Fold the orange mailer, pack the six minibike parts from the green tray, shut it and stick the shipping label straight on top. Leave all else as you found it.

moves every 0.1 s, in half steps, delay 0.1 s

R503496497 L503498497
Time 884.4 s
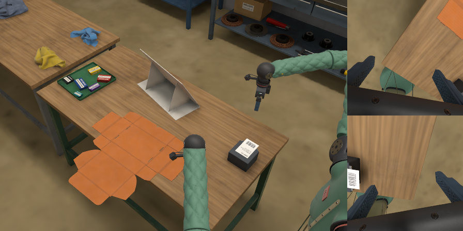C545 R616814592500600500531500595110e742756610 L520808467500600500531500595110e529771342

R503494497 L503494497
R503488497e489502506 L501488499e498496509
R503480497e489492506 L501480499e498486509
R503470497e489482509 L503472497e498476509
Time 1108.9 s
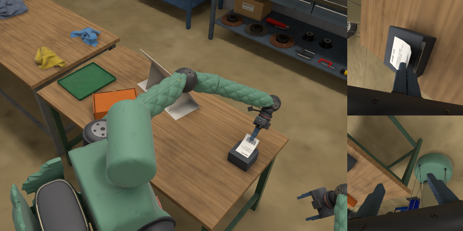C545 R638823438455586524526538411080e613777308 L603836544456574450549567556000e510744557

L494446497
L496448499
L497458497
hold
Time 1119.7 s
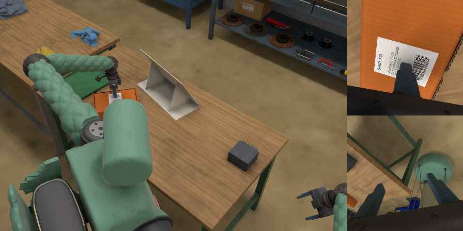C545 R637823438455586523526538411080e613777308 L416841632504598480481520596000e351724552

L505514480
L501516493
L500498497e508508510
L498480493e499508501
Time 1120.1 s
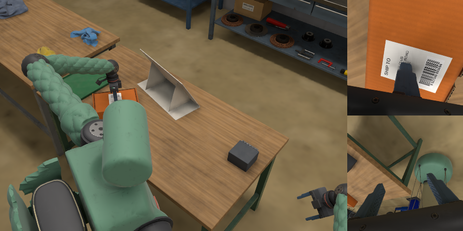C545 R638823438455586523526538411080e613777308 L417843628504598480481520596000e350723552

L503478473e490502491
L508484456
L509496451
L507504463
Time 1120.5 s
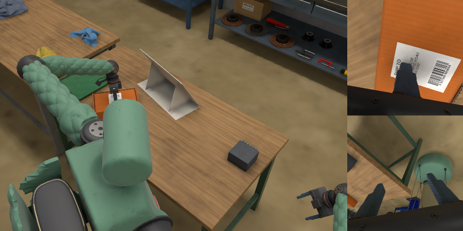C545 R637823438455586523526538411080e613777308 L417841623504598480481520596000e346723548

L503514479
L500516492
L500510497
L499506499
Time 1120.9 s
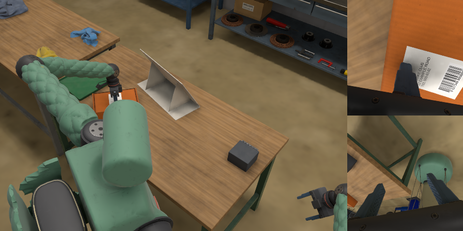C545 R638823438455586523526538411080e613777308 L418843619504598480481520596000e346722548

hold
hold
L500488497
L506470497500500500510
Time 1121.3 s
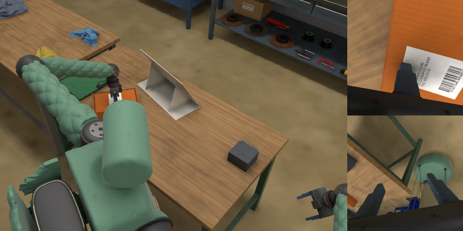C545 R638823438455586523526538411080e613777309 L418843619504598480481521596000e346723548

L518452492
L531440487500500500524e497500497
L545426484e501504501
L556418483500500500517e506506505
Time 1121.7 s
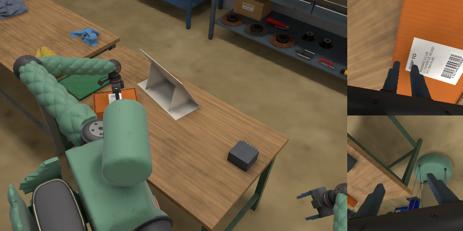C545 R637823438455586523526538411080e613777308 L422836618504598480481521596021e344722546

L559418483
L559418483500500500514
L557418485
L556416483500500500508
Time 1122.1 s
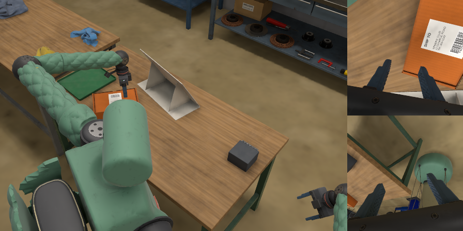C545 R638823438455586523526538411080e613777308 L435817615504598480481520596052e343722545

L547428484e519506518
L536444487e519510518
L521466492
hold
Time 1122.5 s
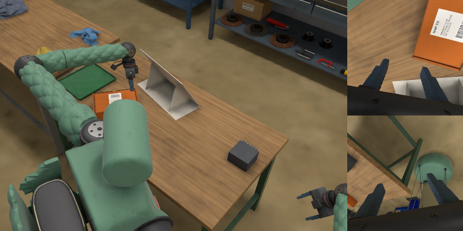C545 R638823438455586523526538411080e613777308 L445803612504598480481520596060e344722547

hold
hold
hold
L500496497
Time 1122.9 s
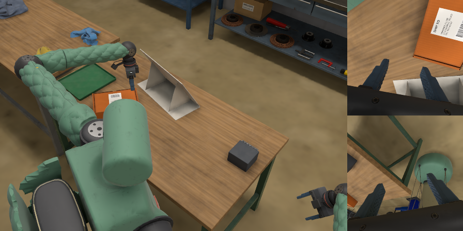C545 R637823438455586523526538411080e613777308 L445803612504598480481520596060e344722547

hold
hold
hold
hold
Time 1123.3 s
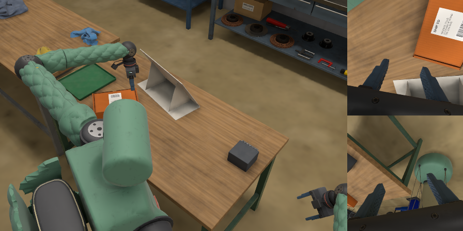C545 R638823438455586523526538411080e613777308 L445803612504598480481520596060e344722547

hold
hold
hold
hold
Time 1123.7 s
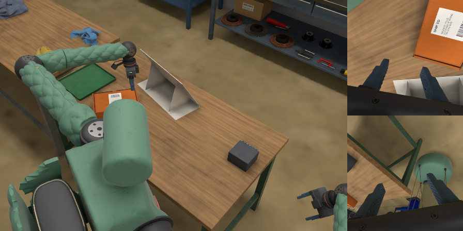C545 R638823438455586523526538411080e613777308 L445803612504598480481520596060e344722547

done
